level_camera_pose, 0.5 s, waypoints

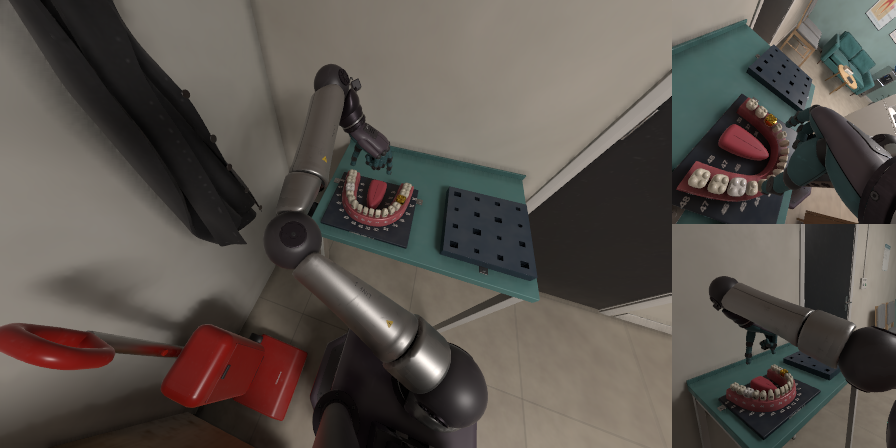R 102 445 497, 0 100 0, 94 0 -34, 63, tips 15 -7 124, 15 100 125, 6 43 74, -10 40 65, -22 40 58. Base. Camera 1416, 0 83 56, 100 0 0
R526611374500600500594500466063t500500500i500500500m500500500r500500500l500500500 B500500500

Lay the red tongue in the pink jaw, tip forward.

R521606372500600499594500467072t500494499i500506498r500500501l500499501
